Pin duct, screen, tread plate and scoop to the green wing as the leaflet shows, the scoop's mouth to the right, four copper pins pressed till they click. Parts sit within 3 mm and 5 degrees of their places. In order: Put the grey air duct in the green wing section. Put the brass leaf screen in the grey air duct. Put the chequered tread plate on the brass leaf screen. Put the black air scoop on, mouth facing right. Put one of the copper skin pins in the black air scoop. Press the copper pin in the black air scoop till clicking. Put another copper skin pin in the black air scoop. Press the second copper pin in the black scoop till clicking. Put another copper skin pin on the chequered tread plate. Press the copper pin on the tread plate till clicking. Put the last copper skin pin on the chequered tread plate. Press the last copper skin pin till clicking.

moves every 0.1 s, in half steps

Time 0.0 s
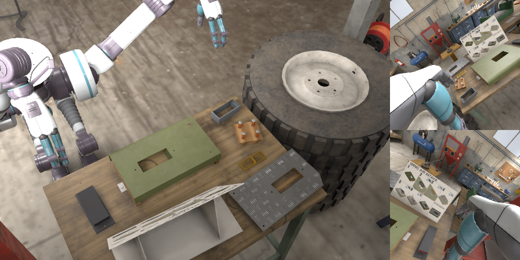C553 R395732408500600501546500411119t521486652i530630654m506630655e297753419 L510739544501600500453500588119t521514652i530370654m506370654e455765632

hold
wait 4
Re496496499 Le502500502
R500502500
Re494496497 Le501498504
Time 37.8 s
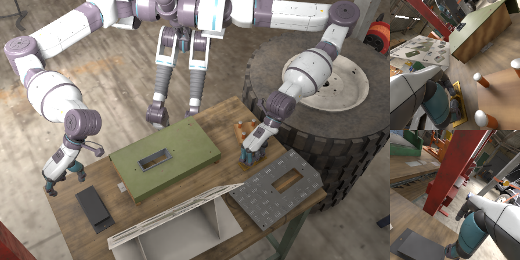C553 R391783403498600498417497444049t522511653i522605655m509554593e343740510 L554819448509596474577510563001t524458633i527428635m509445593e640739561

Lt500497500i500505500
Lt500497500i500505500
Lt500496500i501505500
Lt500501500i500499500
Lt500499499i500501499m500500498
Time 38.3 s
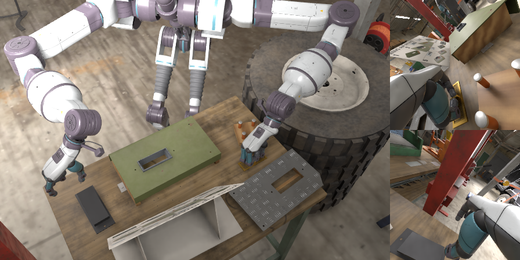C553 R391783403498600498417498444049t522511653i522605655m509554593e343740510 L554819448509596474577510563000t524455633i528432635m509445593e640740561

Lt501497498i501503498m500501496
Lt501496498i501504498
L502498500t501496498i501505498m500500496
L502488500i500504499m500500496
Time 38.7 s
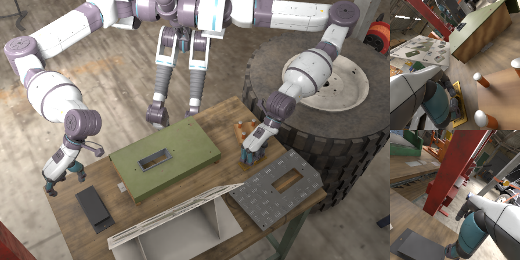C553 R391783403498600498417498444049t522511653i522605655m509554593e343740510 L554820448509596474577510563000t524455632i528433634m509446589e640739561

L498470500t500497499i500503499m500500496
L492454499t500499500i500501500m500500496
L476442499m500500496
L458434497498500498500m500499497
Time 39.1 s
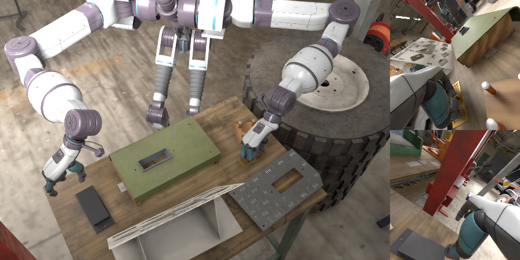C553 R391783403498600498417497444049t522511653i522605655m509554593e343740510 L552811448509596474577510563000t524455633i528433635m509446584e640739562

L440434494t500498499m500499499
L425438490498500500500t500497499i500502499
R500502500 L415446489496500499500i500503499m500500499
L409454490496502499500t501496498i501503498m500500498
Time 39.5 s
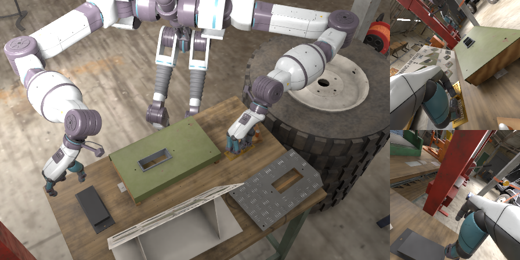C553 R391783403498600498417497444049t522511653i522605655m509554593e343740510 L536797446510595472577510563000t524455633i528433635m509445582e637745551

L405460490496502499500t501496498i501504498m500499497
L405466490496500499500t501495498e460546404
L402472491494500499500
L398476491494500499500i501505498m500500499
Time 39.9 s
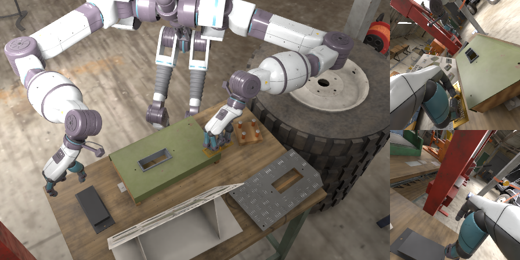C553 R391783403498600498417498444049t522511653i522605655m509554593e343741510 L516790444510595469577512562000t524455633i528433635m509444580e630756532

L399482489494502499500
L399488489494502497500t500495498
L399492489e424536401
L397494489496500499500e419530407
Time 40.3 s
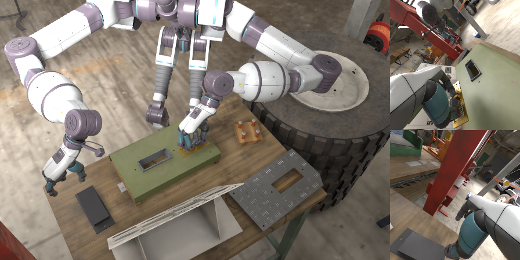C553 R391783403498600498417497444049t522511653i522605655m509554593e343741510 L494787441511593466578513561000t524455633i528433635m509444579e614765510

L397500489494500499500e416530415
L398508491494500499500e415532422
L404514492e418532433
L412522493496502499500e421528443
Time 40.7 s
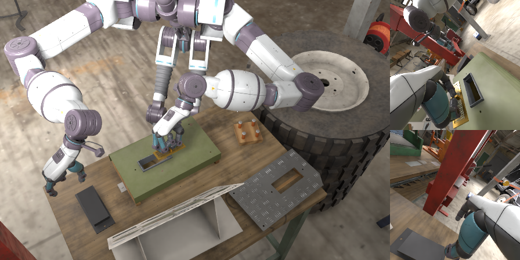C553 R391783403498600498417497444049t522511653i522605655m509554593e343740510 L472788439511592464578514561000t524455633i528433635m509444579e596771493

L432528493
L454536496
L476532499498500502500
L494524499
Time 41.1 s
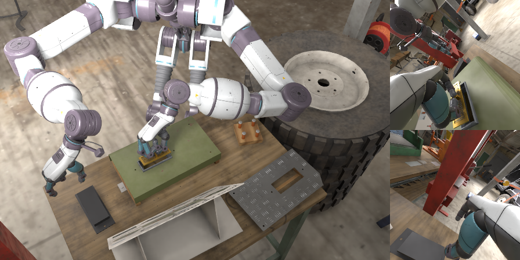C553 R391783403498600498417498444049t522511653i522605655m509554593e343741510 L461795438511592462578515560000t524455633i528433635m509444579e586777487

L500514500
hold
hold
hold
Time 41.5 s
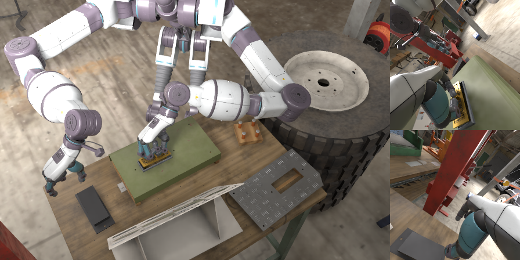C553 R391783403498600498417498444049t522511653i522605655m509554593e343741510 L461797438511592462578516560000t524455633i528433635m509444579e586778488

L498500498500502502500
L496500498502506502500
L496504498502504502500
L498510498
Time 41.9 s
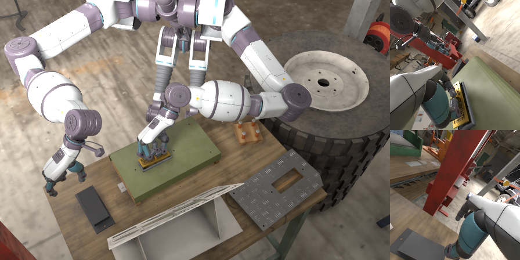C553 R391783403498600498417497444049t522511653i522605655m509554593e343741510 L460797437509592462579516558000t524455633i528433635m509444579e587778488

L500512500
L502510502
L501506506
L501504508
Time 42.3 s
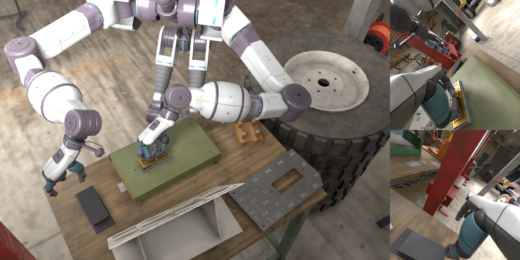C553 R391783403498600498417498444049t522511653i522605655m509554593e343741510 L460799438509592462579516558000t524455633i528433635m509444579e587779489

L502504502508500501500
L500508498518500502500
L501510496518500502500
L501510496514500502500
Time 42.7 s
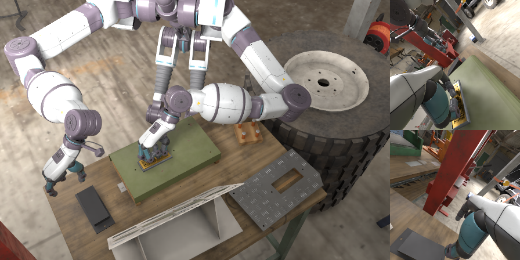C553 R391783403498600498417498444049t522511653i522605655m509554593e343741510 L461801438508596472579511560000t524455633i528433635m509444579e587779489

L501510496510500501500
L498508498
L498508500
L500506500e504494501
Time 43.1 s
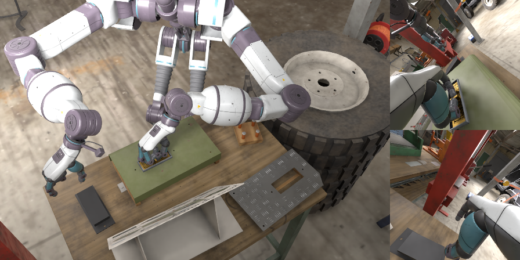C553 R391783403498600498417497444049t522511653i522605655m509554593e343741510 L460803438507597475579510560000t524455633i528433635m509444579e587780489

Le502494500
hold
Lt502495498
hold
Lt501496498i500504498
Lt500499499i500501499
Lt499500500i500499500
Lt500501500
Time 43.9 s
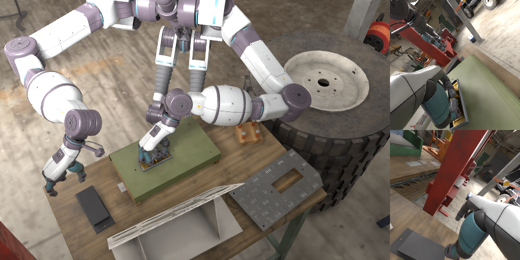C553 R391783403498600498417497444049t522511653i522605655m509554593e343741510 L460803438507597475579510560000t524456633i528432635m509444579e587779489

Lt500501500i500499500
Lt500502500i500499500
Lt500503500i500497500
Lt500506500i499490500m500501504
Lt500507500i498488500m500500507
Lt500507501i498493500m500500507
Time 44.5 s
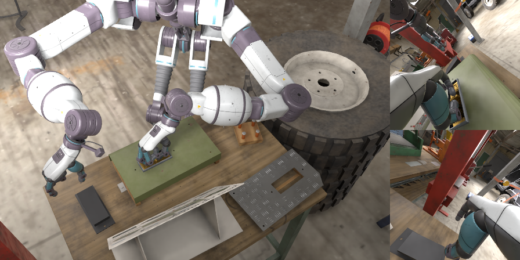C553 R391783403498600498417498444049t522511653i522605655m509554593e343741510 L460803438507597475579510560007t524461633i527423635m509445583e587779489

Lt500506500i499498500m500500507
Lm500501506
Lm500501506
Lt501503501
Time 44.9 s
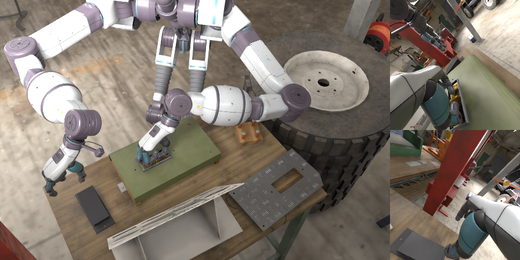C553 R391783403498600498417498444049t522511653i522605655m509554593e343741510 L460803437507597475579510560011t524465632i526421635m509446591e587779489

L502498500
L502492502t501502501
L502482502
L506466499500502502500
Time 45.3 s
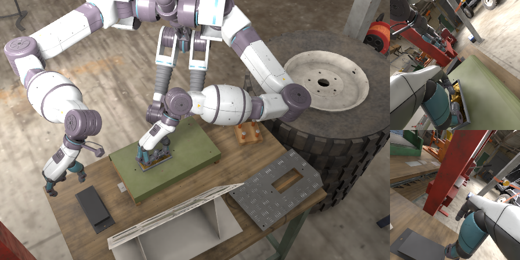C553 R391783403498600498417498444049t522511653i522605655m509554593e343741510 L461802438507597475579510560013t525466633i526421635m509446593e587778488

L515454496500506502500t500498500
L536446490504514501500t499497500
L559446483506520501500t499496500
L579454480508526503500
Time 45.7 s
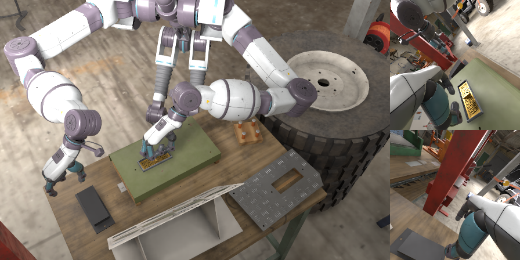C553 R391783403498600498417498444049t522511653i522605655m509554593e343741510 L467791436504597476584509553010t524464633i526421635m509446593e593772491

L590462477510532503500e567464547
L594474474512534502500e561470546
L594484474512534502500e547480540
L590496473512530502500e538490535
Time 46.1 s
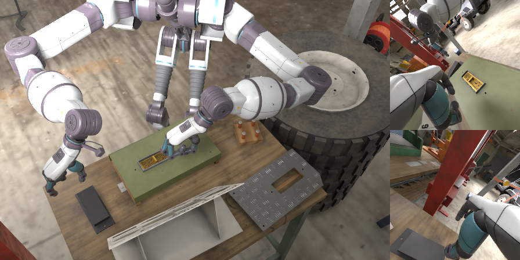C553 R391783403498600498417497444049t522511653i522605655m509554593e343741510 L487785431498598483595507531009t524462633i526421635m509446593e606766501

L586504477510526499500e527494528
L571510481506520499500e521498523
L554516485504514499500
L534518490504508499500
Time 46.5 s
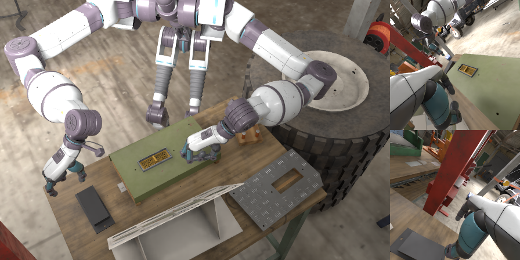C553 R391783403498600498417497444049t522511653i522605655m509554593e343741510 L502787428496599488598506517009t524462633i526421635m509446593e611766506

L519514494
L508508497502502498500
hold
hold
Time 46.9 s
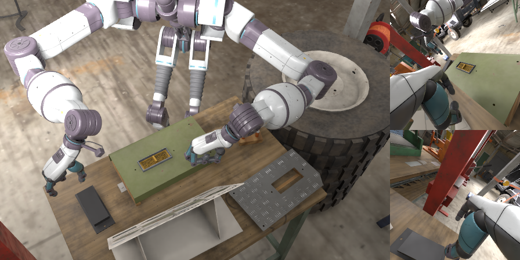C553 R391783403498600498417498444049t522511653i522605655m509554593e343741510 L504789427496599489599505514009t524462633i526421635m509446593e611766506

Li500500501
Lt501503504i499495507m499500505
Lt500517516i500479518m499498525
Lt501533520i504462518m498473550
Lt499544513i507459509m500433553
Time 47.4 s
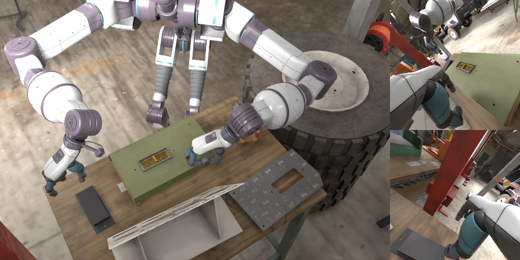C553 R391783403498600498417498444049t522511653i522605655m509554593e343741510 L504789427496599489599505515039t524479649i526398653m507442621e611766506

Lt499534504i506476502m501436534
Lt497519498i504492499m503454510
Li503496499m502479500
Lm501490499
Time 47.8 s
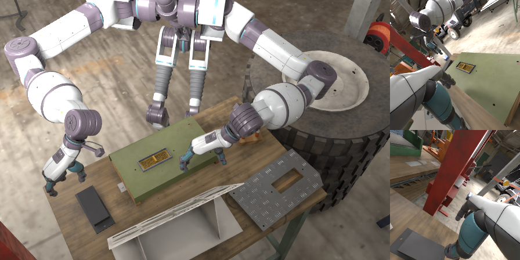C553 R391783403498600498417498444049t522511653i522605655m509554593e343741510 L504789427496599489599505515117t522513652i533376656m509374655e611766506

Li501494498
Lt500501500
L502500500t500493501i500502500m500502500
L510496497500502500500t500489501i500505500m500506500
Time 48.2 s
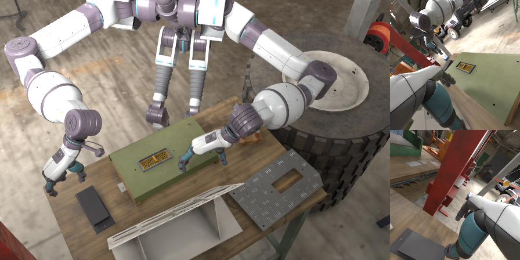C553 R391783403498600498417498444049t522511653i522605655m509554593e343741510 L505789427496599489599505515119t521512652i533374655m509370654e611766506

L521494495500504500500t500487501i500507500m500509500
L537490491502508500500t500489500i500506498m500510500
L552490487504514499500t500490500i500504498m500511500
L567490480506520497500i500505499m500511500
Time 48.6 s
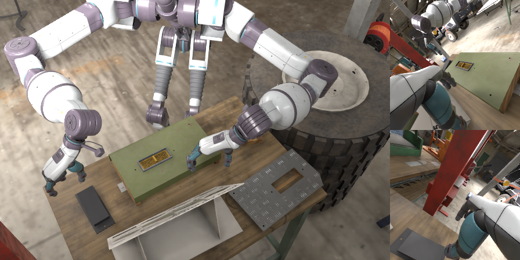C553 R391783403498600498417497444049t522511653i522605655m509554593e343741510 L512787425496599491600505508093t522496653i533384655m509382654e612766508

L579492478508526497500t500493500i500507500m500511500e497490494
L586494477511530495500t500494500i500510500m500510500e490486485
L586498477511532493500i500504500m500505500
L580502476511534493500i500505500m500504500
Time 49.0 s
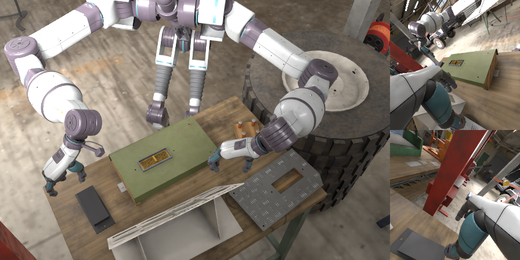C553 R391783403498600498417497444049t522511653i522605655m509554593e343740510 L530786421497600498599503487075t522489653i533393655m509394654e611764505

L577504478509534493500t500498500i500501500m500501500
L573506479509534491500t500492500i500504500m500504500
L573508479509534489500t499500500i500502500m500501500
L571510479509534489500t500502500e468480466
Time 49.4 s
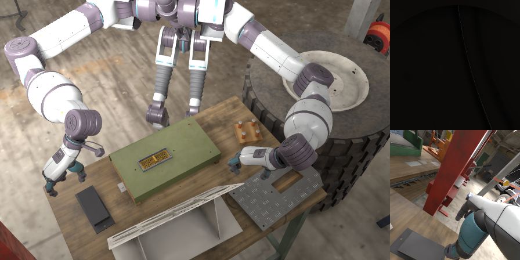C553 R391783403498600498417497444049t522511653i522605655m509554593e343741510 L546787417501600504593501463067t522484653i533396655m509397654e605763499

L571512481507534489500t500504500m500499500e476460469
L565512482506530489500e481456475
L556514485505526491500e485448478
L554516485505526491500e486434482
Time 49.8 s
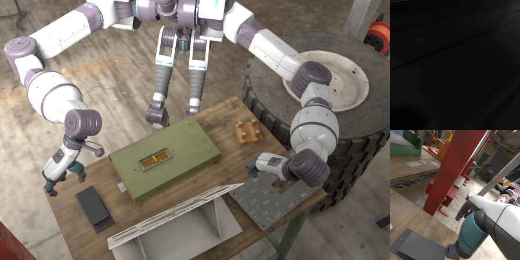C553 R391783403498600498417497444049t522511653i522605655m509554593e343741510 L561790413508599508582499443071t521488653i533396655m509397654e601755494

L559520483503526490500e484428482
L563524484503526490500e480428483
L567532484503526490500e475440479
L569542485503524490500e471456478
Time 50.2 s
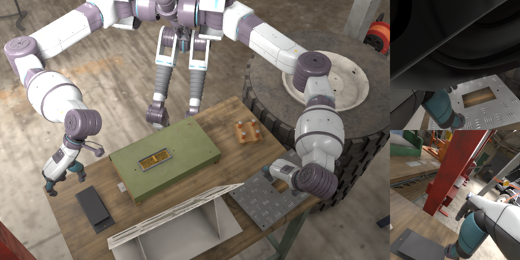C553 R391783403498600498417497444049t522511653i522605655m509554593e343741510 L574795410515598509570497428071t521488653i533396655m509396654e597741490

L554548487501520492500e475476479
L536546490501514494500e481494488
L519542494501508494500e487508492
L506530497
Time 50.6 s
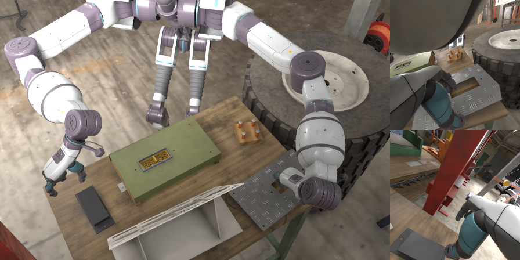C553 R391783403498600498417497444049t522511653i522605655m509554593e343740510 L583805408519598509561496421071t521488653i533396655m509396654e592739487

L500516500
hold
hold
L500502500
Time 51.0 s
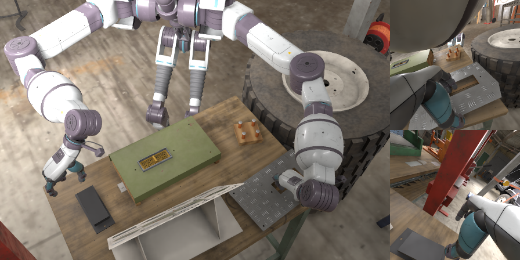C553 R391783403498600498417497444049t522511653i522605655m509554593e343740510 L583807408520598509561495421071t521488653i533396655m509396654e592740487

L500514502500502502500
L499528504
L499534504
L500532502
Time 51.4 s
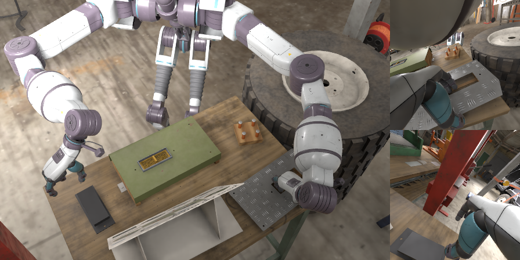C553 R391783403498600498417498444049t522511653i522605655m509554593e343740510 L583812409519598509560495420071t521488653i533396655m509396654e593742487

L500522500
L500514500
L500510500498500500500
L500514500
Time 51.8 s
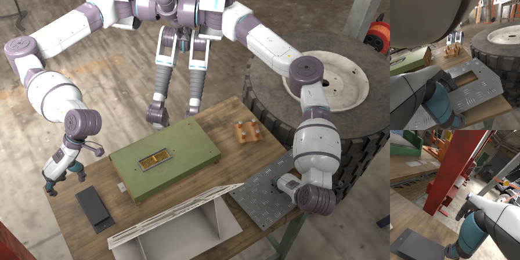C553 R391783403498600498417497444049t522511653i522605655m509554593e343740510 L583814409519598509560495420071t521488653i533396655m510397654e593744487

hold
Lm499498502
Lm499497502
hold
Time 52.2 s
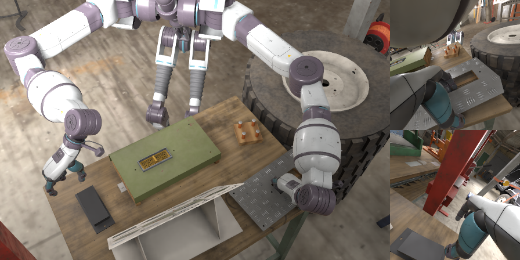C553 R391783403498600498417497444049t522511653i522605655m509554593e343740510 L583815409518598509560496420070t521488653i533396655m510398653e593744487

Lt500498500i500501500m499500502
L500506498t500494500i500505500m499504501
L502502496t500491500i500508500m499508501
L502502496t500499500i500511500m499510501
Lt500495500i500501500m500501500
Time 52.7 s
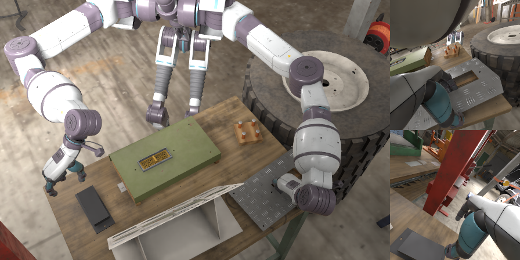C553 R391783403498600498417498444049t522511653i522605655m509554593e343740510 L583814409519598509560496420063t521486653i533403655m509403655e593744487

Lt501483498i500505499m499504499
Lt502469495i499509498m499508497
Lt503469494i499513498m499511497
L500502500t503468494i499517498m499515497
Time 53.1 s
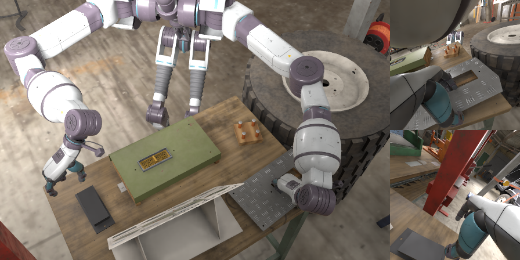C553 R391783403498600498417497444049t522511653i522605655m509554593e343740510 L583814409519598508560495420060t521481653i533401654m509402653e593744487

Li499518498
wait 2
L500500498
L500498498
L500496498e500490502
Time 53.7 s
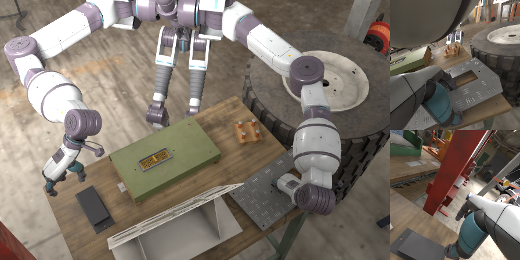C553 R391783403498600498417498444049t522511653i522605655m509554593e343740510 L583814409519598508560495420059t521482653i533401655m509403654e593744487

L500494500
L500492500
L500490500
L500488502
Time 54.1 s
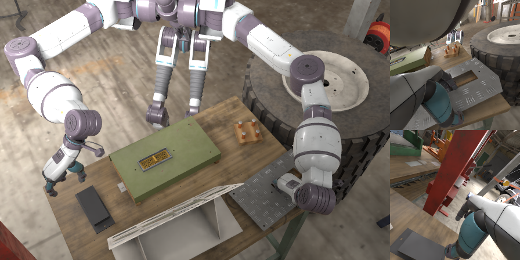C553 R391783403498600498417498444049t522511653i522605655m509554593e343741510 L583813408520598508560494420059t521482653i533401655m509403654e593742487

L500488502
hold
L498492500502500502500
hold
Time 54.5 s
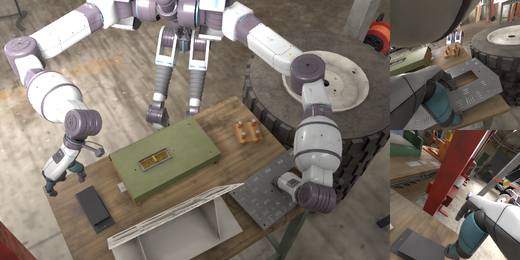C553 R391783403498600498417498444049t522511653i522605655m509554593e343741510 L583812409520598508560494420059t521482653i533401655m509403654e593742487

hold
L500490500
L500482502
L499474506502498502500
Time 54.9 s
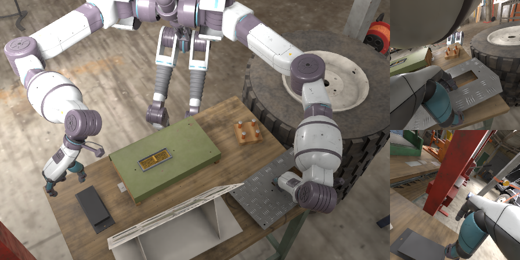C553 R391783403498600498417498444049t522511653i522605655m509554593e343741510 L583810408520598508560494420059t522482653i533401655m509403654e593741487

L500472514502494502500
L503470527502490502500
L507468541502488500500
L509466556502484500500e558480554
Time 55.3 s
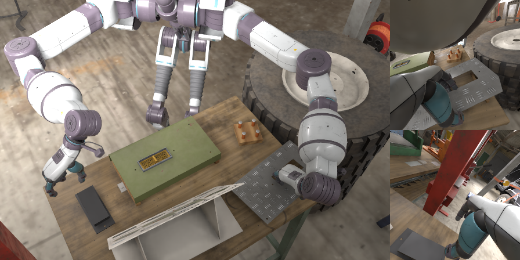C553 R391783403498600498417498444049t522511653i522605655m509554593e343741510 L584805414519598509565494424059t522482653i533401655m509403654e600739493

L506464565502482502500
L495464566502480502500
L488466565502478502500
L478468558502478502500
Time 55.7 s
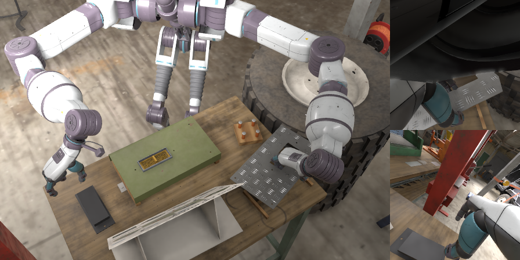C553 R391783403498600498417498444049t522511653i522605655m509554593e343741510 L583798427519598511575493434059t522482653i533401655m509403654e613736506

L475470553502478502500
L468470546501478504500
L466472544501478504500e527496540
L465474540502476502500e524494535
